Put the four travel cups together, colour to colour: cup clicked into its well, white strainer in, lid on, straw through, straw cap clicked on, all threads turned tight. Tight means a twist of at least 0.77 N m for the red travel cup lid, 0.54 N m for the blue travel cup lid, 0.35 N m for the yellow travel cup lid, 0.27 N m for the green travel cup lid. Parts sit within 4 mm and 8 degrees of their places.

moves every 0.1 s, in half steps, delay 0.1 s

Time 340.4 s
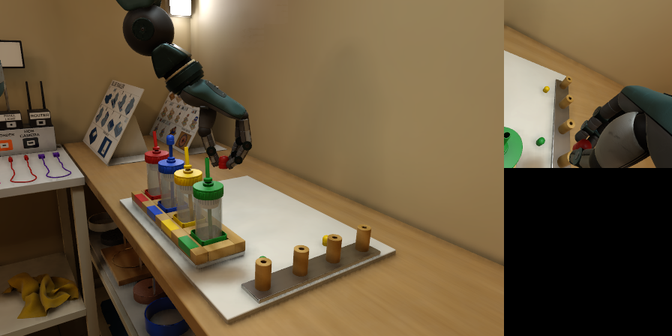C517 R487547419500600500600500507010t515533625i521557626m504558626e427412411

R474486610501472502500
R468496610500472500500
R461498610502472499500
R454498608502472499500
R449498606500472500500
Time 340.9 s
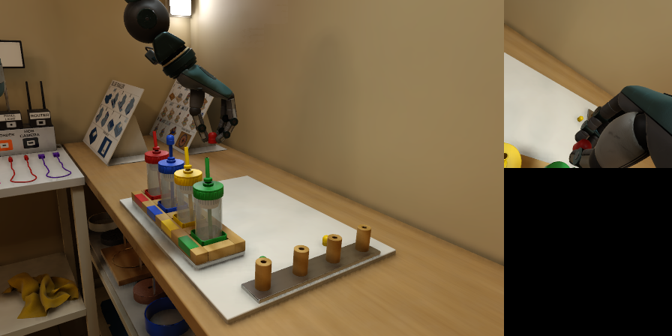C517 R478544445500600500595500532010t515533625i521557626m504558626e421410423

R444500603501472502500
R439500601501472502500
R434498598502470499500
R428498594502470499500
R421498590501470502500
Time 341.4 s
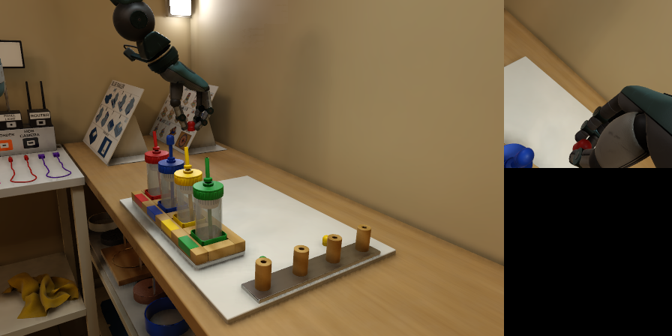C517 R462544469501600499583500555010t515533625i521557626m504558626e414409433

R417498585501470502500
R415498579502470499500
R417500572502472499500
R432500555503478501500
R451500538501486502500
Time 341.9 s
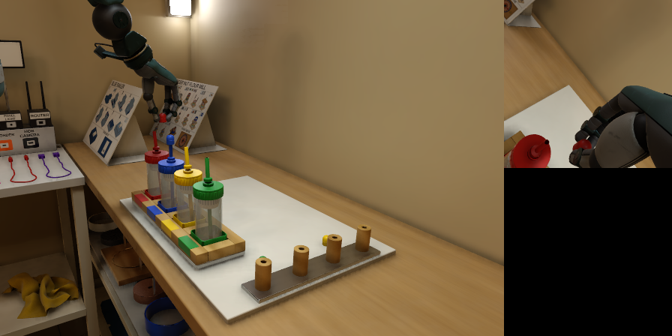C517 R443543487501600500567500574010t515533625i521557626m504558626e406408441

R473500520
hold
R497500503
Rt503517494m500494497
R499500503500500500500
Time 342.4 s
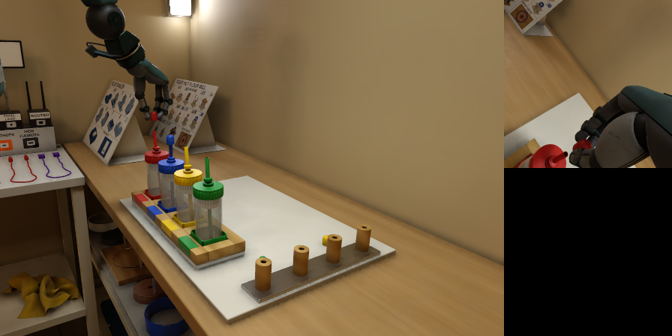C517 R439543489500600500565500576010t515533624i521557626m504558625e404407442

hold
hold
hold
hold
R500508500504508505500
